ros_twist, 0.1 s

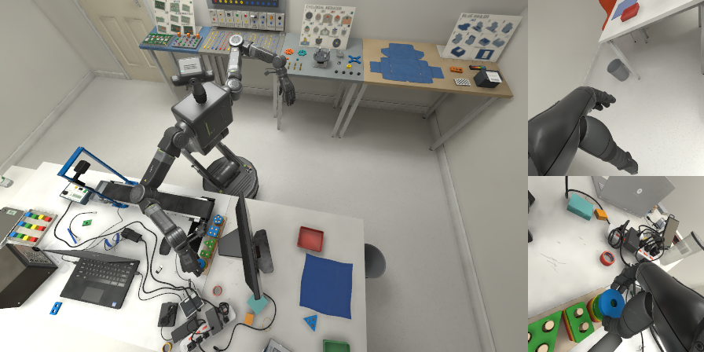R 489 -610 82, 0 -1 -100, 87 -50 0, 45, tips 15 17 124, 24 76 125, 7 78 125, -10 43 56, -22 42 51. L 246 472 211, 0 0 -100, -91 42 0, 96, tips 15 12 123, 21 -106 124, 4 -106 125, -13 -107 122, -28 -104 102. Base. Camera 826 -457 1163, -31 35 -88, 79 61 -3

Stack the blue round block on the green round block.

right_twist: {linear: {x: -0.004, y: -0.001, z: -0.019}, angular: {x: 0.00, y: 0.00, z: 0.00}}
right_gripper: {position: 0.030}
right_thumb: {thumb_x: 0.000, thumb_y: 0.000, thumb_z: 0.000}
right_index: {index_x: 0.000, index_y: 0.000, index_z: 0.000}
right_middle: {middle_x: 0.000, middle_y: 0.000, middle_z: 0.000}
right_ring: {ring_x: 0.000, ring_y: 0.000, ring_z: 0.000}
right_little: {little_x: 0.000, little_y: 0.000, little_z: 0.000}
left_twist: {linear: {x: 0.000, y: 0.000, z: 0.000}, angular: {x: 0.00, y: 0.00, z: 0.00}}
left_gripper: {position: 0.096}
left_thumb: {thumb_x: 0.000, thumb_y: 0.000, thumb_z: 0.000}
left_index: {index_x: 0.000, index_y: 0.000, index_z: 0.000}
left_middle: {middle_x: 0.000, middle_y: 0.000, middle_z: 0.000}
left_ring: {ring_x: 0.000, ring_y: 0.000, ring_z: 0.000}
left_little: {little_x: 0.000, little_y: 0.000, little_z: 0.000}
cmd_vel: {linear: {x: 0.000, y: 0.000}, angular: {z: 0.00}}
